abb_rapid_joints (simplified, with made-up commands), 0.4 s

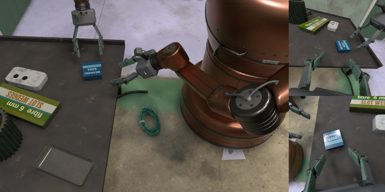R joints -46 55 30 90 -52 51 -103, 294 -637 59, 42 31 -85, 59 -81 0, 88. L joints 95 -8 -110 90 -2 -48 -90, 356 -445 76, 17 -80 -57, -98 -21 0, 95. Torso joints 9. Camera 951 -13 861, -54 -29 -79, -47 88 0
T_ROB_R: MoveAbsJ [-45.9,54.9,29.9,89.7,-51.8,50.9,-102.7], v10, fine, tool0;
T_ROB_R: g_MoveTo 88.3;
T_ROB_L: MoveAbsJ [95.5,-7.9,-110.4,90.0,-2.1,-48.1,-90.4], v10, fine, tool0;
T_ROB_L: g_MoveTo 95.0;
Set_torso [9.2];

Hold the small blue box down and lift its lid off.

T_ROB_R: MoveAbsJ [-42.9,55.8,25.4,89.5,-53.1,47.4,-101.8], v80, fine, tool0;
T_ROB_R: g_MoveTo 84.3;
T_ROB_L: MoveAbsJ [95.3,-7.9,-110.3,90.0,-2.1,-48.1,-90.3], v10, fine, tool0;
